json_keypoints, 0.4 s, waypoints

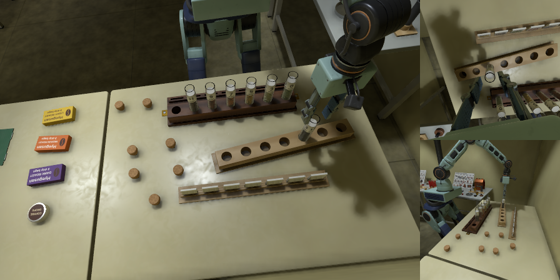R 556 192 174, 0 0 -100, 13 -99 0, 46. Base. Camera 868 -79 728, -44 -3 -90, 10 99 -8
{"arm": {"points": [556.1, 192.0, 293.9, 551.7, 224.9, 174.0, 560.6, 159.4, 173.9]}, "base": [0.0, 0.0, 0.000]}

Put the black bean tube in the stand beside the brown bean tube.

{"arm": {"points": [556.3, 191.5, 267.4, 552.1, 224.0, 147.4, 560.7, 159.4, 147.3]}, "base": [0.0, -0.1, 0.000]}
